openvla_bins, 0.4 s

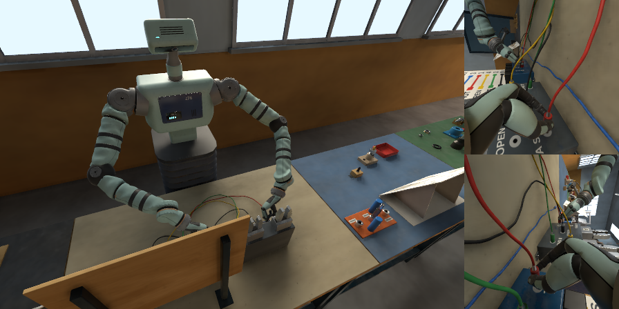R -110 358 827, 24 97 6, 93 -24 28, 4, tips 14 27 104, 13 49 105, 6 38 53. L 171 295 922, 20 98 1, 93 -19 33, 2, tips 13 -29 104, 13 -50 104, 6 -38 53. Base. Camera 863, 3 -77 -64

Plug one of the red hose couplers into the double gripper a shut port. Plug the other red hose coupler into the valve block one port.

130 131 124 130 126 127 0 127 128 128 128 128 128 128 128 128 130 131 124 130 127 128 0 128 128 128 128 128 128 128 128 128 128 128 128
